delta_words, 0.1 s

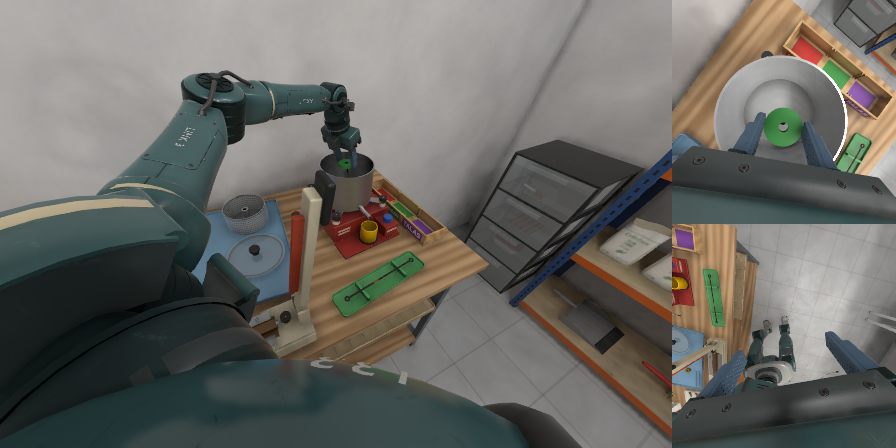R 365 35 58, 0 100 0, 77 0 -63, 110. L 34 345 674, 21 94 25, 76 0 -65, 51. Base. Head 39 43. Camera 1421, 0 68 73, 100 0 0

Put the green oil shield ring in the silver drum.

R left 1 near 1 L right 1 down 12 away 2 tipaway 0 close 9 B500500500 E500500
